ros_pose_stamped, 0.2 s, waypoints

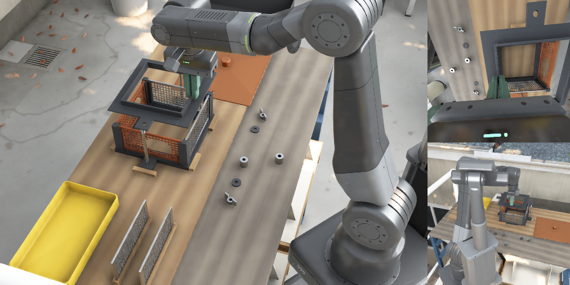R 206 -469 1041, 0 1 -100, 61 -79 -1, 4. Camera 689 357 1894, -37 -57 -73, -83 55 -1
pose: {position: {x: 0.2059, y: -0.4688, z: 1.0412}, orientation: {x: -0.947, y: -0.321, z: 0.000, w: 0.004}}
gripper: {position: 0.0036}

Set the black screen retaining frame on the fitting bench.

pose: {position: {x: 0.2115, y: -0.4244, z: 1.0512}, orientation: {x: -0.947, y: -0.322, z: 0.000, w: 0.001}}
gripper: {position: 0.0000}
